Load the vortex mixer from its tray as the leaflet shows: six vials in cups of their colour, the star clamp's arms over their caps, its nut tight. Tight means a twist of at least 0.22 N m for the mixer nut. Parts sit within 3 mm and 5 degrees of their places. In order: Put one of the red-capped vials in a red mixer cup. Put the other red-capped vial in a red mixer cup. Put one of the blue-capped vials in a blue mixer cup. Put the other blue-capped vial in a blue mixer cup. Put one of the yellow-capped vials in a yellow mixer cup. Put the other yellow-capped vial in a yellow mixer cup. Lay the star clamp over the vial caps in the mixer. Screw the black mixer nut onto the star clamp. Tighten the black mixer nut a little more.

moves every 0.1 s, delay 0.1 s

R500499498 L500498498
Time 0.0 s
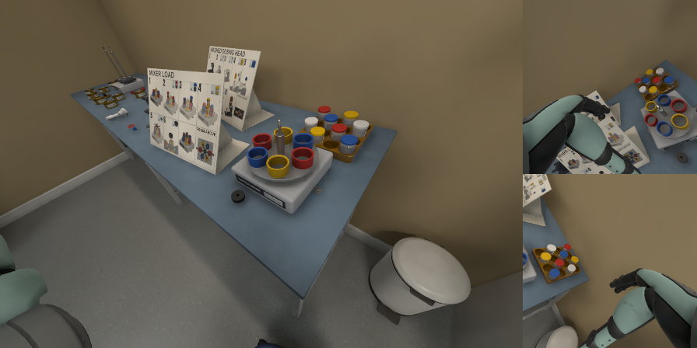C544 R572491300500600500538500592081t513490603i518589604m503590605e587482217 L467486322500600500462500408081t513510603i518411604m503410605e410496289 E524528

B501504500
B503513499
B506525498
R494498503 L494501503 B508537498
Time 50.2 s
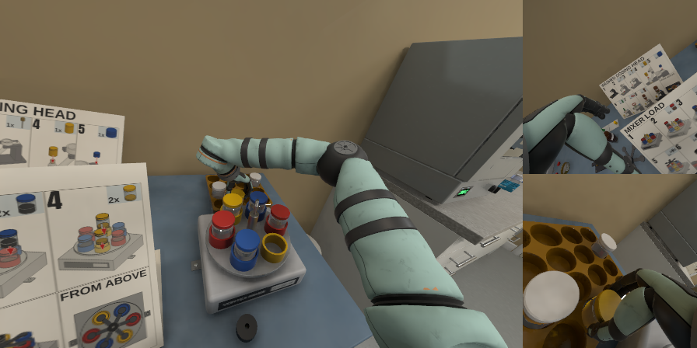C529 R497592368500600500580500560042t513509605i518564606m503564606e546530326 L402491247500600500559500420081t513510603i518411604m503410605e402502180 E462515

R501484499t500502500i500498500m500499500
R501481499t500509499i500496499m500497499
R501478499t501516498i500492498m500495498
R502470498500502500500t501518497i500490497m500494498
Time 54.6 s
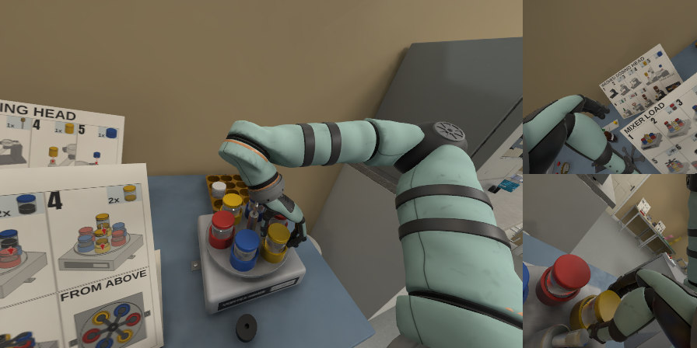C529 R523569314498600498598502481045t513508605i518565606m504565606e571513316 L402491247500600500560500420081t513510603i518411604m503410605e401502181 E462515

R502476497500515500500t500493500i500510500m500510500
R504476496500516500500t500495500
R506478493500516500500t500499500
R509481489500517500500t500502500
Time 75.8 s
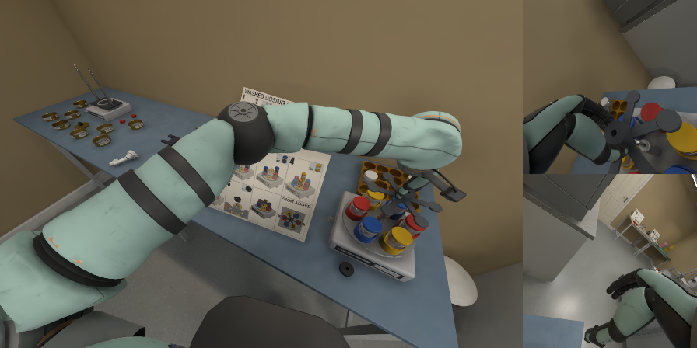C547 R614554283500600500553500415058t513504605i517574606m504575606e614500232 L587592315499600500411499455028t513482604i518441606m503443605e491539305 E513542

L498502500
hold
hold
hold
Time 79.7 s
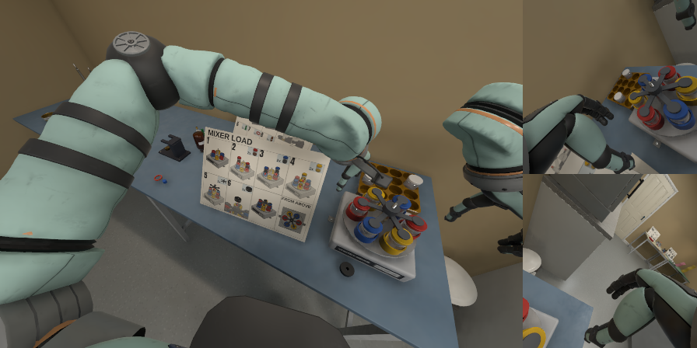C547 R587579285501600500575499434058t513504605i517574606m504575606e614512253 L544580321502600499429501429058t512496605i518426606m503426605e452518316 E513542

R465540502500488501500 L446490505500489501500
R467541502501488501500 L446491505499489501500
R469541501501488501500 L447491505499489502500
R472543501500488501500 L447490505500489502500
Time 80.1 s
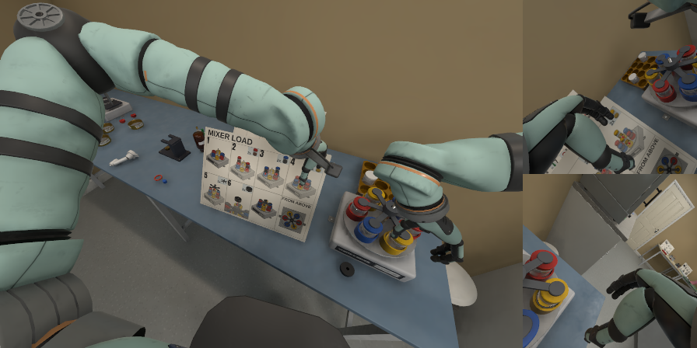C547 R571599286501600500587499450058t513504605i517574606m504575606e607523271 L519576324502600500443501418058t512496605i518426606m503426605e433512313 E513542

R475544501500488501500 L447490505500489501500
R478545501501488501500 L447491504500489501500
R482546500501488501500 L447491505500489502500
R487547500501489501500 L447490505499489501500
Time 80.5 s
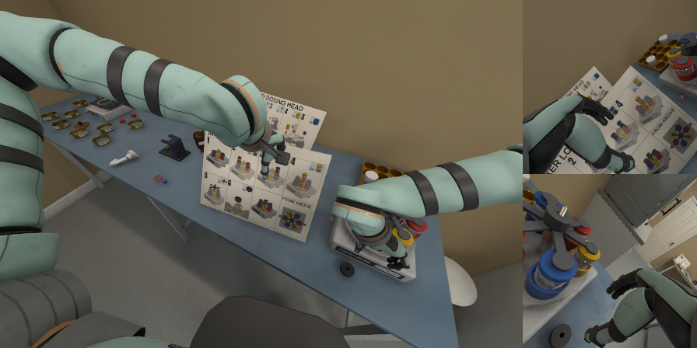C547 R562617287501600500593499464058t513504605i517574606m504575606e598537283 L499572326501600500456501410058t512496605i518426606m503426605e412511305 E513542

R491545500501490500500 L448490505499489501500
R495536499501493500500 L449490504500489501500
R498525499501496501500 L452491504500490502500
R500512499 L463493503500492502500
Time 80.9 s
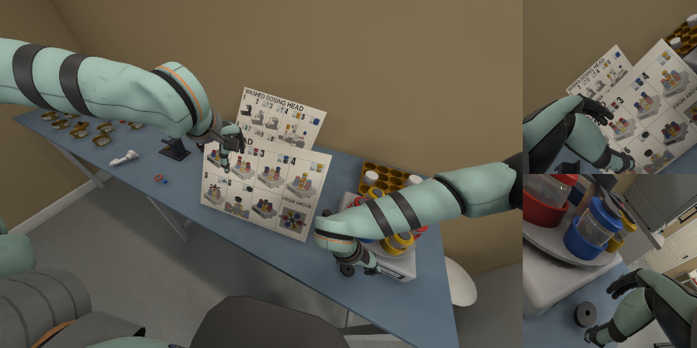C547 R559635287501600500597499476058t513504605i517574606m504575606e592549288 L476569328501600500470501404058t512496605i518426606m503426605e394514292 E513542

R501503499 L475495502500494501500
R501499499500500500500 L487497500
R501499500
R501499500
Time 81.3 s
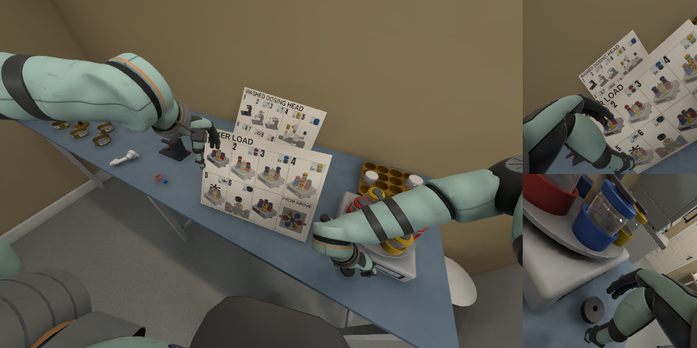C547 R559637287500600500597500477058t513504605i517574606m504575606e592550288 L467567330501600500477500403058t512496605i518426606m503426605e389516288 E513542

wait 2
L500498499
R501499499
R502499499
hold
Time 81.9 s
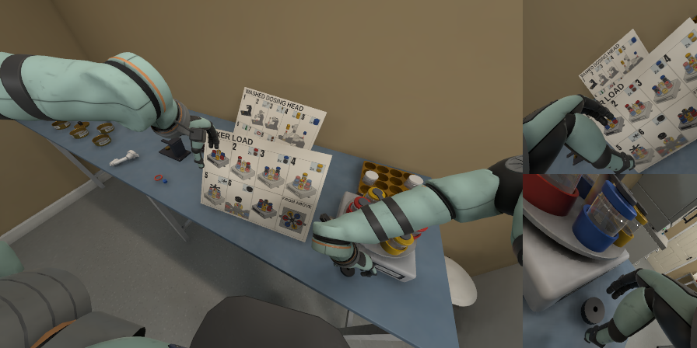C547 R559637287500600500597500477058t513504605i517574606m504575606e592550288 L467567330500600500477500403058t512496605i518426606m503426605e389516288 E513542

hold
hold
R502502500t499504500i500497500m500495500
R504506501
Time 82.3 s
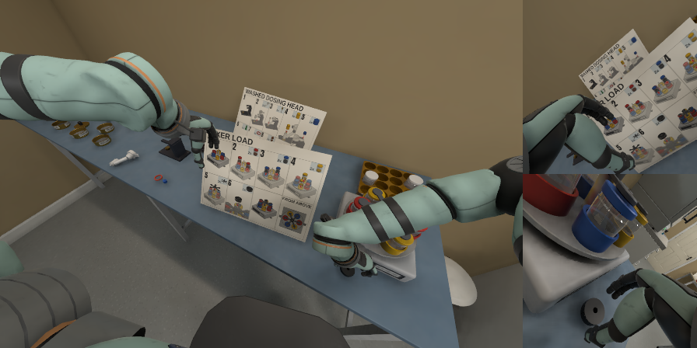C547 R560638287500600500597500477056t513505605i517574606m504574606e592550288 L467567330500600500477500403058t512496605i518426606m503426605e389516288 E513542

R503509500t500504500m500495500
R502511499t500504500i500497500m500495500
R501510500i500496500m500494500
R500507500t500504500m500494500e501509499
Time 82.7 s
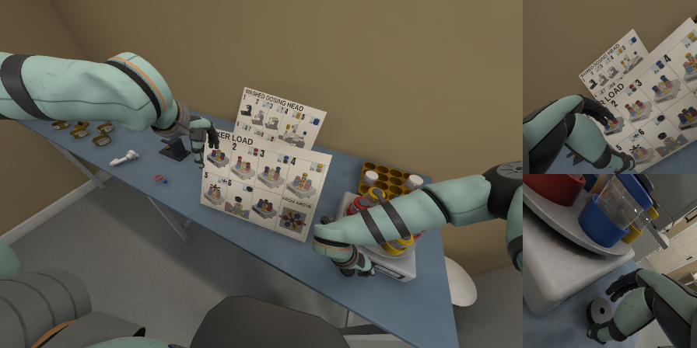C547 R560643288500600500597500477046t513510605i517570606m504567606e592553288 L467567330500600500477500403058t512496605i518426606m503426605e389516288 E513542

R500503498t500504500i501496500m500494500
Rt500504500i501495500m500494500
R501499499t500504500i500495500m500494500
Rt500504500i500494500m500494500
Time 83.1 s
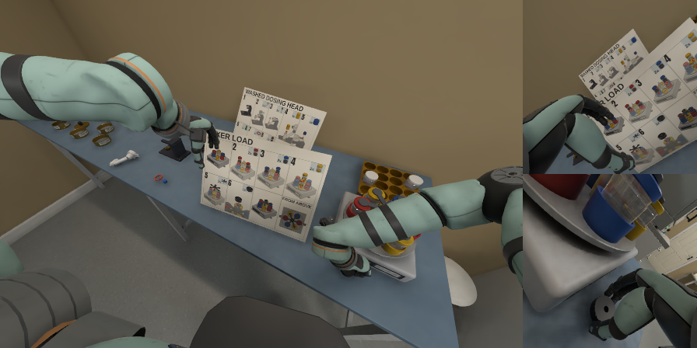C547 R560644288500600500597500477036t513514605i518564606m504560606e593555288 L467567330500600500477500403058t512496605i518426606m503426605e389516288 E513542

Rt500499500i500494500m500499500
R500498499i500493500m500500499
R500491499i500493500
R500482499t500508499i500497499m500496499
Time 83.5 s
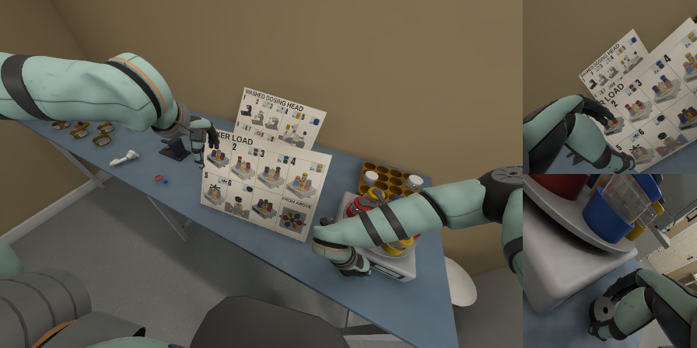C547 R560641288500600500597500477034t513511605i518557606m504559605e593554288 L467567330500600500477500403058t512496605i518426606m503426605e389516288 E513542

R501469500500499500500t501517497i499494497m500494498
R502458500500497500500t502524495i499489496m500492498
R502451501500494500500t502523495i499487497
R504447503500492500500i500487497m500491498
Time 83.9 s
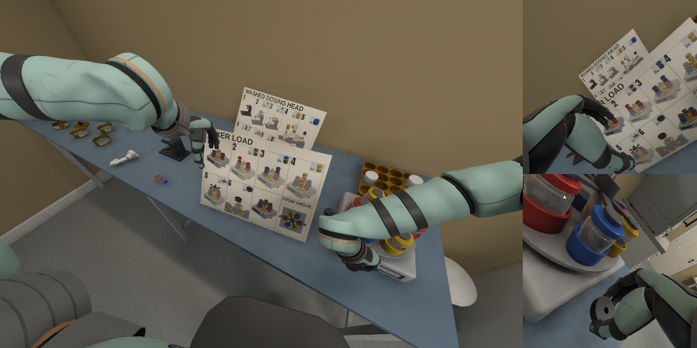C547 R561626288500600501598500482031t513515605i518558605m503558605e595540286 L467567330500600500477500403058t512496605i518426606m503426605e389516288 E513542

R507446506499491500500m501491497
R511447509499491499500i499487496
R516450515500491499500e512459474
R521455521500491500500e516466470
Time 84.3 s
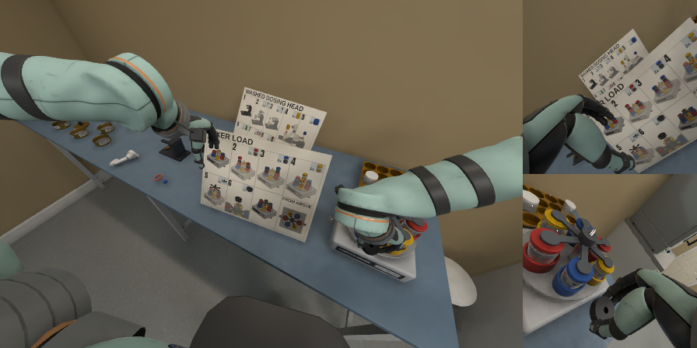C547 R567601294500600500600500497030t513515605i518558605m504557605e600519276 L467567330500600500477500403058t512496605i518426606m503426605e389516288 E514542

R528467528500490500500
R533478533500490499500
R535485535500491499500
R534491534500492499500
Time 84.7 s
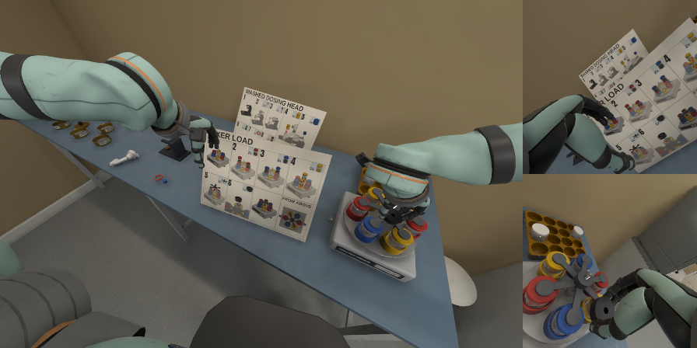C547 R579592307500600499599500510030t513514605i518558605m504557605e606512266 L467567330500600500477500403058t512496605i518426606m503426605e389516288 E513542

R527499526501494499500
R517504516
R508503507501499500500
Rt501519496i500490497m500493497
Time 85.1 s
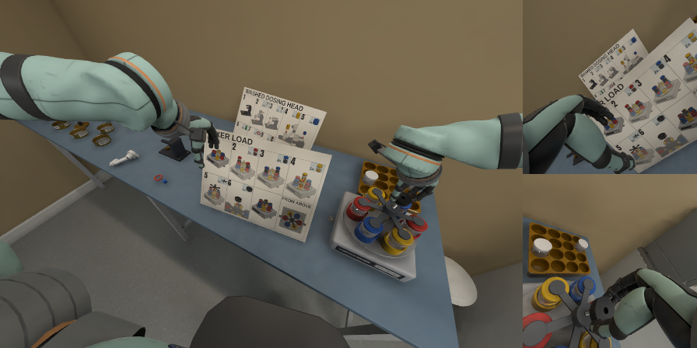C547 R587593316500600500599500516030t513514605i518558605m504557605e608513264 L466567330500600500477500403058t512496605i518426606m503426605e388516288 E513542

Rt500516497i500492498m500494498
hold
R501500499
R502505499i499491498
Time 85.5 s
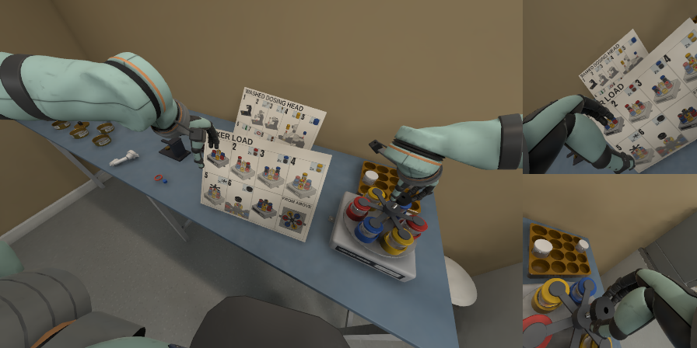C547 R587593316500600500599500516031t513514605i518558605m503557605e608513264 L467567330500600500477500403058t512496605i518426606m503426605e389516288 E514542

R504510499
R503511499
R501509499
R500508499
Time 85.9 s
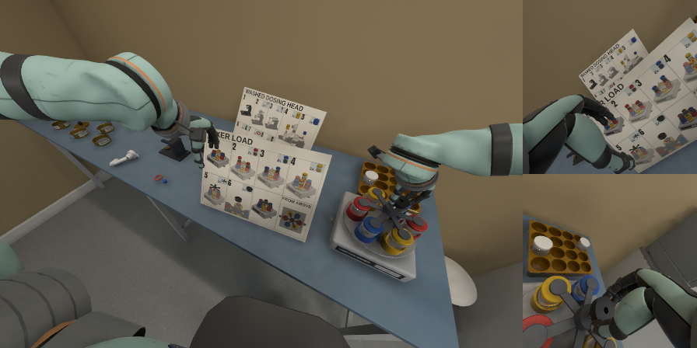C547 R588598316500600500599500516031t513514605i518558605m503558605e609516265 L466567330500600500477500403058t512496605i518426606m503426605e389516288 E513542

R500507499500503500500
R501504499500520500500
R501501498500538500500
R501500499500547500500t501518496i499490497m501493498
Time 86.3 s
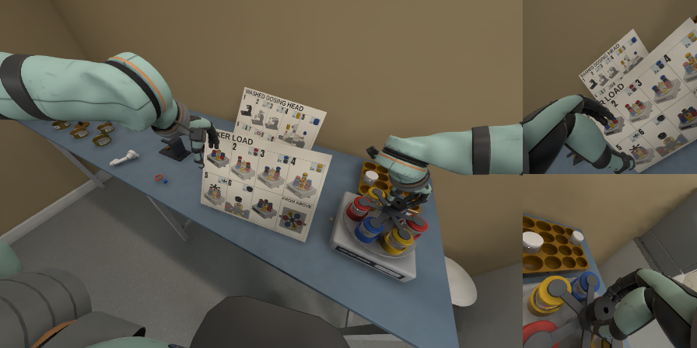C547 R589600316500600500599500486031t512514605i518558605m503557605e606519270 L467567330500600500477500403058t512496605i518426606m503426605e389516288 E514542

R500500499500549500500t502520496i499489497
R500500499500548500500t503522494i499488496m500491497
R500500499500548500500t504522495m500491497
R500500500501549500500
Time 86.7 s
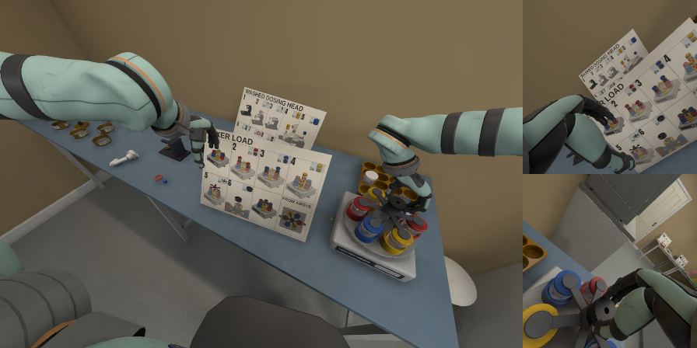C547 R588600316500600500557500418030t511515604i518558605m503558605e603525276 L467567330500600500477500403058t512496605i518426606m503426605e389516288 E513542

R500500500501549500500
R501500500500548500500
R501500501500545500500
R501500501500528500500
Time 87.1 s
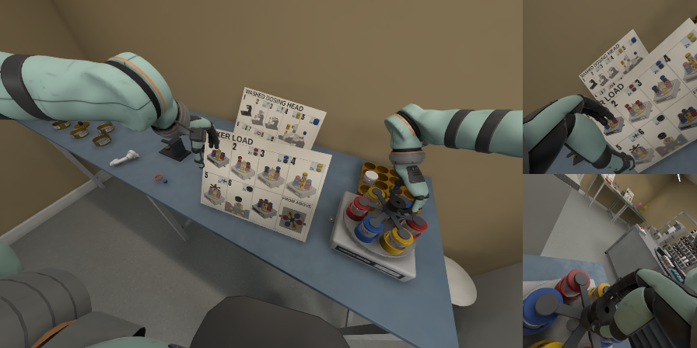C547 R588600316501600500499500400030t511516604i518559605m503559605e607532276 L467567330500600500477500403058t512496605i518426606m503426605e389516288 E514542

R502499501501510500500
R502499501501502500500
Rt505519495i499486496m501488496
Rt504515497i499489497m501491497
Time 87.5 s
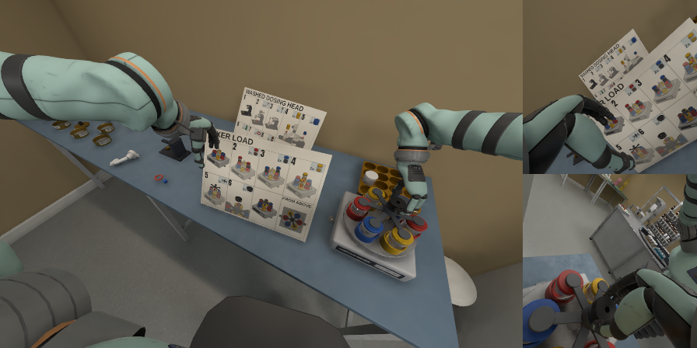C547 R588600316500600500490500400030t511516604i518559605m503559605e609533275 L467567330500600500477500403058t512496605i518426606m503426605e389516288 E514542

R502500501t501505499i500496499m500497499
R502500501501501500500t499500500i500501500m500501500
Rt500499500i500501500m500501500
R502500499500499500500t500498500i500501500m500501500
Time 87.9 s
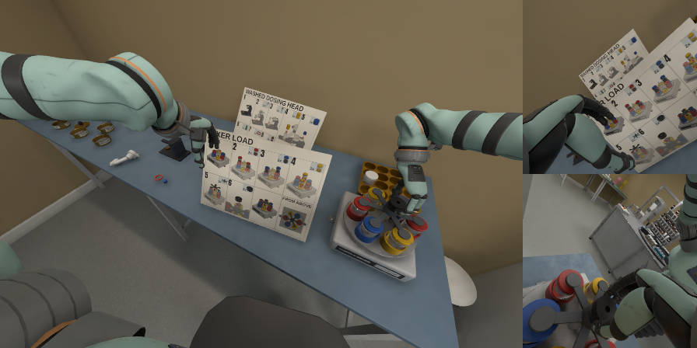C547 R588600316500600500489500401034t510515604i518562605m502562606e609533275 L467567330500600500477500403058t512496605i518426606m503426605e389516288 E514542

R504500494500494500500t500497500i500501500m500501500
R505499488500489500500t501494500i500505500m500506500
R505498485500487500500t502491500i500509500m501510500
R505498484500487500500t503494500m501508500
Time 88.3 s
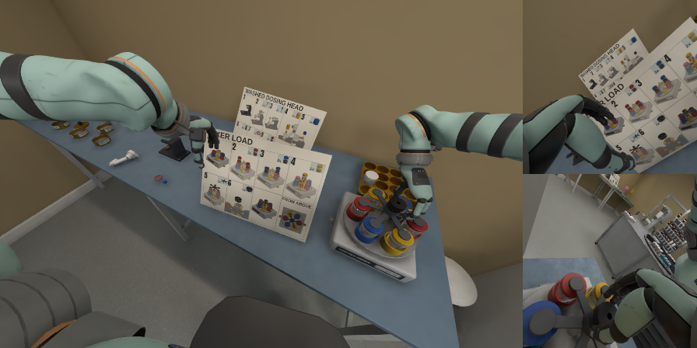C547 R590600311500600500506500400054t511502604i518568605m503569606e610531272 L466567330500600500477500403058t512496605i518426606m503426605e388516287 E513542

R506498485500487500500t503499500
R508498487500487500500t502504500
R506499487500487500500t498508500
R503499487500487500500t496509500
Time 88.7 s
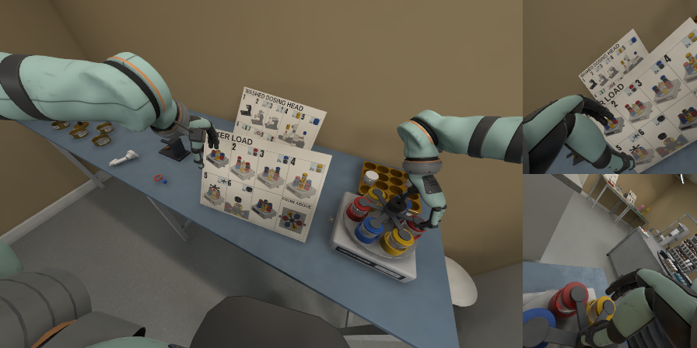C547 R593600307500600501525501403058t520501604i518571605m503572606e612528268 L466567329500600500477500403058t512496605i518426606m503426605e388516287 E513542

R499498489499487500500t493509500
R494498491499486500500t491509500
R491499495500486500500
R489499500500486500500t488501500e496499504
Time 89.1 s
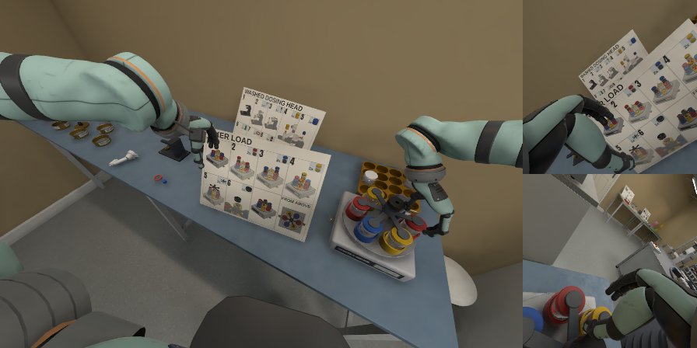C547 R592600304500600501540501409045t518514604i518571605m503572606e612526268 L466567330500600500477500403058t512496605i518426606m503426605e388516288 E513542

R490499504499486500500t489496500e493500508
R492499508499486500500t491492500
R495500512500486500500t495489500
R498500514500486500500t500487501
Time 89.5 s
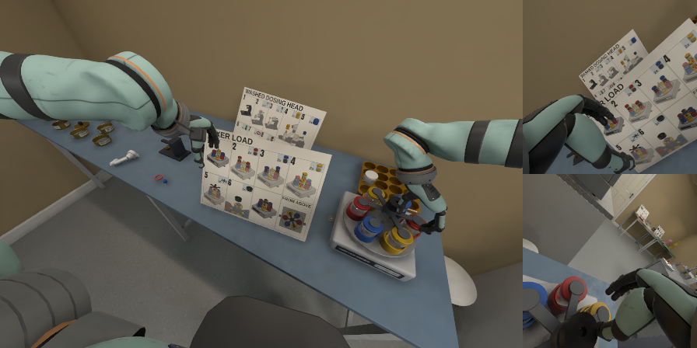C547 R590600308500600500561500421045t503513603i518571605m503572606e609525271 L467567330500600500477500403058t512496605i518426606m503426605e389516288 E513542

R503499514500487500500t504487501
R507499514500488500500t507489501
R511499512501488499500t511494501
R513499509501487500500t514499501
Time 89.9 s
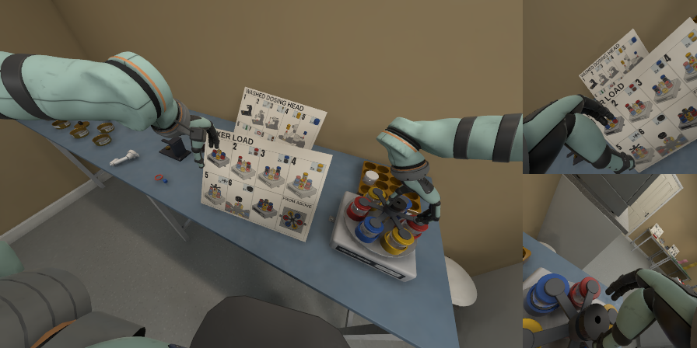C547 R593600313500600500575500434062t504497603i518571605m503572606e607524272 L467567330500600500477500403058t512496605i518426606m503426605e389516288 E514542

R515499505500487500500t515505501
R516499500500488500500t512509501
R515499495501488500500t506511500
R512499493501487500500t500510500
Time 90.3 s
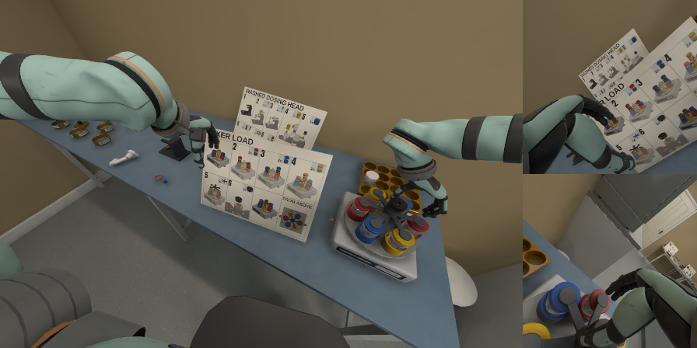C547 R597600313500600500585500448058t521500604i518571605m503572606e609522269 L467567329500600500477500403058t512496605i518426606m503426605e389516287 E514542

R507499491500487500500t498510500
R502498490500487500500
R497499491500486499500t494504501
R494499493500486499500t492500501
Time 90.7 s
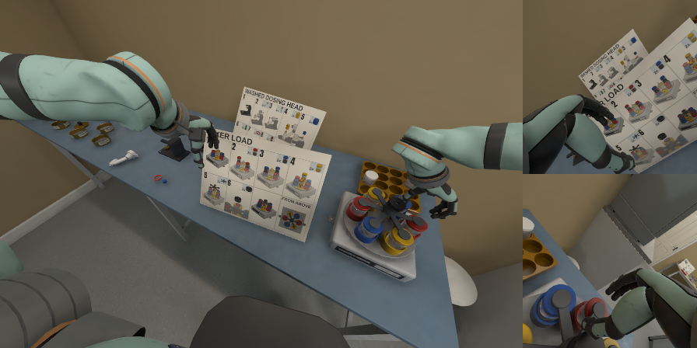C547 R599600311500600500594500465045t524514604i518571605m503572606e611520265 L466567330500600500477500403058t512496605i518426606m503426605e388516287 E513542

R491500496500486500500t490495501
R488500500499486500500t488491501 L499499499
R486500504499486500500t486486500
R486500509500486499500t489481500
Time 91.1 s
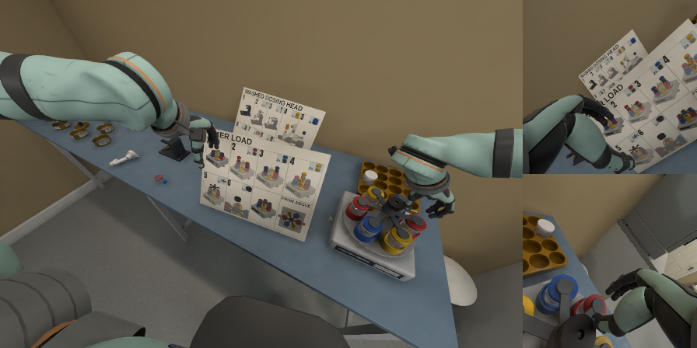C547 R595600311499600500599501485038t510521603i518571605m503572606e611519265 L466567330500600500477500403058t512496605i518426606m503426605e388516289 E513542

R489499514500486499500t496478500
R492499516500487500500t502482500
R497499517500487500500t507488500
R502498515500487500500t510495501
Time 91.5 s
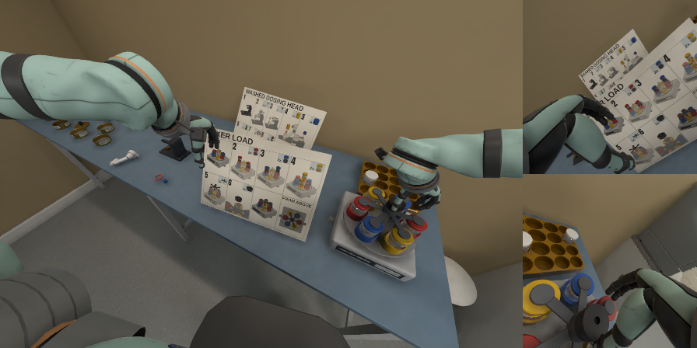C547 R593601317500600499600500508063t501496602i518571605m503572606e610519266 L467567330500600500477500403058t512496605i518426606m503426605e389516288 E514542

R506498513501488500500t513501501
R510499511501488500500t513506502
R512499507501487500500t509510501
R513499503501487500500t503512501
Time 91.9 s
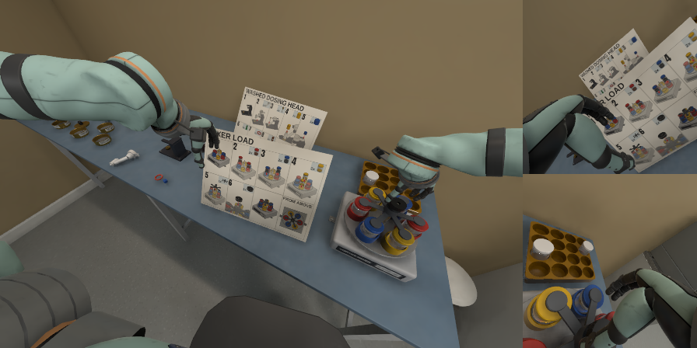C547 R596600321501600500597500525063t519496604i518571605m503572606e612519264 L467567330500600500477500403058t512496605i518426606m503426605e389516288 E514542

R512499498500487500500t498513500
R509499494500487500500t496510500
R506499491500487500500t491510500
R502500489500486500500t488505501
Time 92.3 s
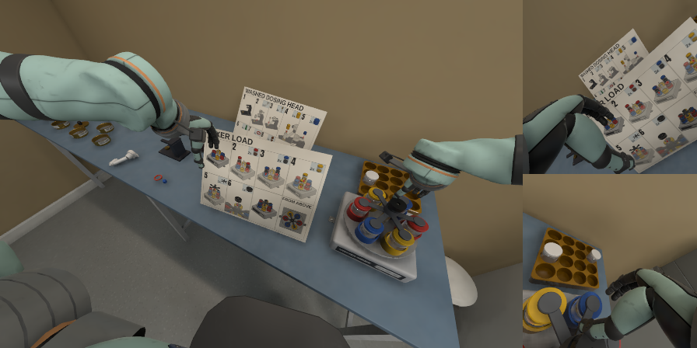C547 R599600320500600500591500542046t525512603i518571605m503572606e616518258 L467567329500600500477500403058t512496605i518426606m503426605e389516287 E513542

R497500490500486500500t487499501
R492500491500486500500t488493501
R488500494500486500500t489488500
R486500498500486500500t494485500
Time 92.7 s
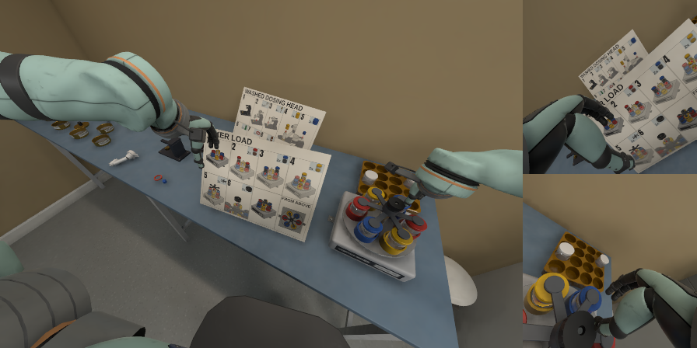C547 R595601318500600500578500562043t506516603i518571605m503572606e618519254 L466567330500600500477500403058t512496605i518426606m503426605e388516288 E513542

R484499503500487500500t499484500
R484498507500487500500t504486501
R486498510500487500500t508490501
R489498513501487500500t512497502
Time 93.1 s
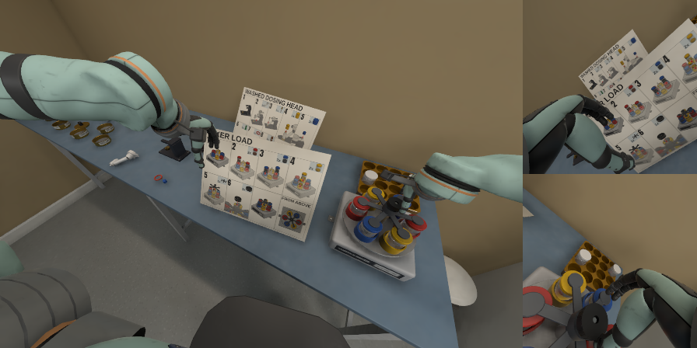C547 R591601320500600499566500575060t501499603i518571605m503572606e618519255 L467567330500600500477500403058t512496605i518426606m503426605e388516288 E513542

R493498515501487500500t514502502
R498499516501488500500t514507502
R503499514500488500500t509512501
R507499511500487501500t503514501
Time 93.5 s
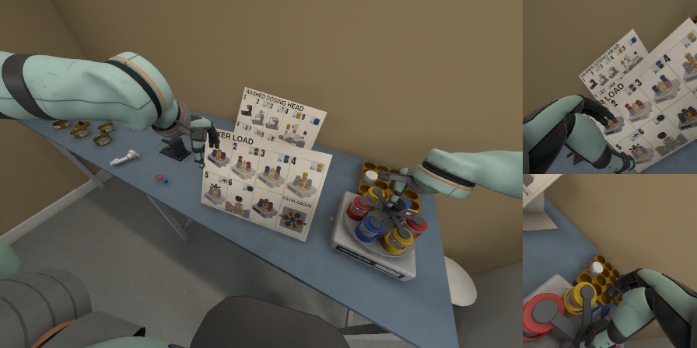C547 R589601326501600499551500586063t520496604i518571605m503572606e619520255 L467567330500600500477500403058t512496605i518426606m503426605e389516288 E514542

R509499506501487501500t498514500
R510499501501487500500t494512500
R509499496501487500500t491509500
R507500492500486500500t490503500
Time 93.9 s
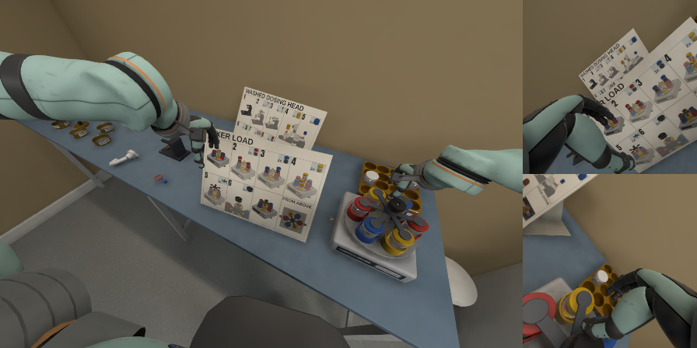C547 R592600327500600500531500595042t522517603i518571605m503572606e621521250 L467567330500600500477500403058t512496605i518426606m503426605e389516287 E514542

R504500489500486500500t491497500
R501500488500487500500t489491501
R496501487500487500500t491486501
R491501487500486501500t494482501
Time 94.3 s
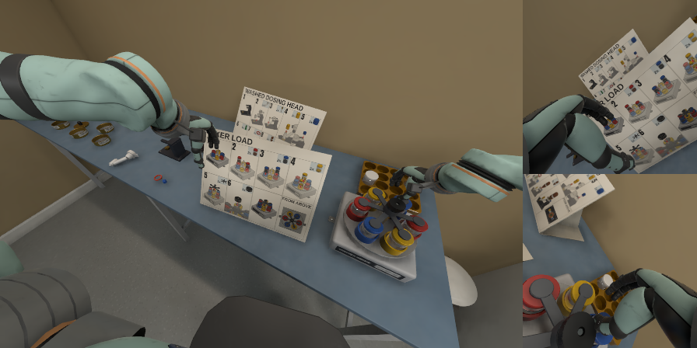C547 R592601323501600500514500599038t508521603i518571605m503572606e623522244 L466567329500600500477500403058t512496605i518426606m503426605e388516287 E513542

R487500489500486501500t500480501
R484499493500487500500t504482501
R483498498501488500500t509488501
R483498501500487500500t511495501
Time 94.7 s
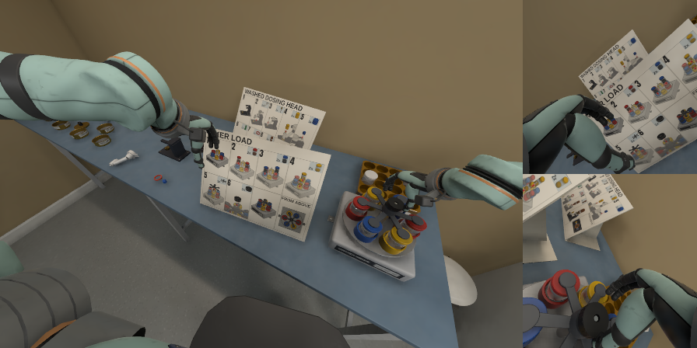C547 R586601321500600500493500600061t504498603i518571605m503572606e624522243 L466567330500600500477500403058t512496605i518426606m503426605e388516288 E513542

R483499496500487500500t512501501
R486499490500487500500t510506501
R503499487500487500500t505508501
R519498487500488501500t499508500
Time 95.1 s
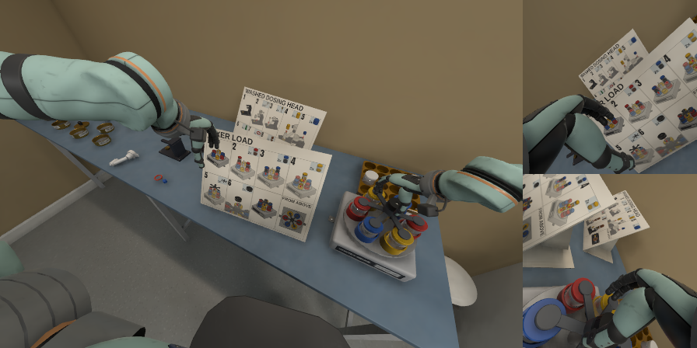C547 R585601317501600500471500596057t516502604i518571605m503572606e625521241 L467567330500600500477500403058t512496605i518426606m503426605e389516288 E514542

R516498492500493501500t497506500e502496489
R506498497t497504500
hold
hold
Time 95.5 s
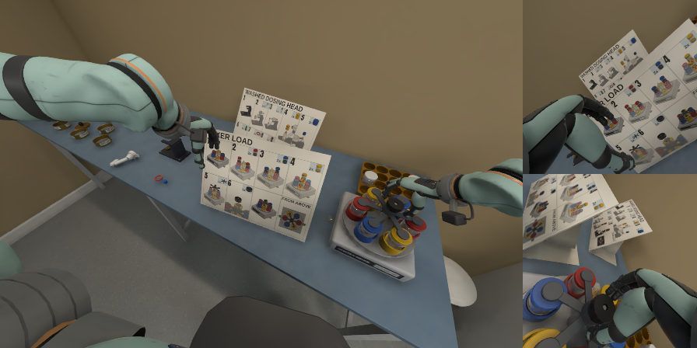C547 R587601316500600500467500594052t513507604i518571605m503572606e625521238 L467567330500600500477500403058t512496605i518426606m503426605e388516289 E513542

hold
hold
hold
hold
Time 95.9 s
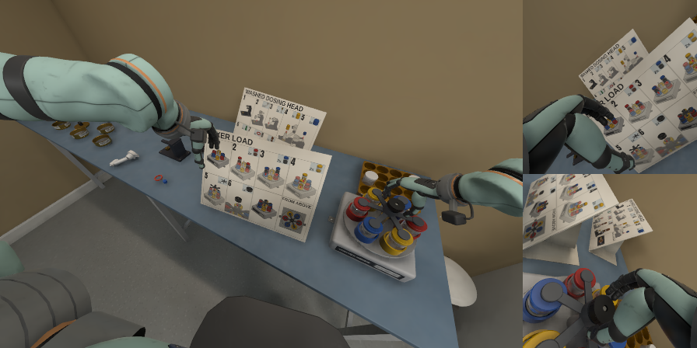C547 R587601316500600500467500595052t513507604i518571605m503572606e625521238 L467567330500600500477500403058t512496605i518426606m503426605e389516288 E514542

hold
R499499499
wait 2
Rt500505500i500495500m500495500
hold
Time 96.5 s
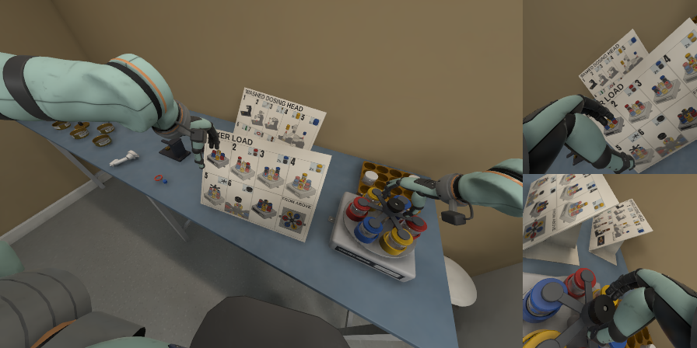C547 R587601316500600500467500595047t513509605i518568605m503569606e625521238 L467568330500600500477500403058t512496605i518426606m503426605e389516288 E513542

Rt500505500i500495500m500495500
R499498499500501500500t500504500i500495500m500494500
Rt500504500i500495500m500494500
R500499499500501500500t500504500i500495500m500494500
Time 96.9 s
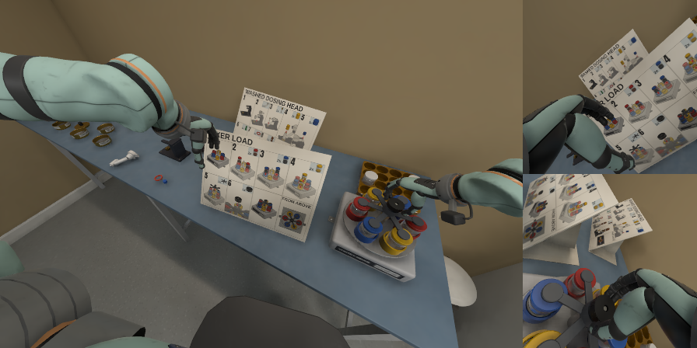C547 R587601316500600500468500595037t513513605i518563605m503563606e625521238 L467567330500600500477500403058t512496605i518426606m503426605e389516288 E513542

R500499499500503500500t500504500i500495500m500494500
R500499499500507500500t500499500i500499500m500494500
R499500498500524499500t500502500i500498500m500499500e502508503
R500499498500542499500t501506499i500496499m500498499
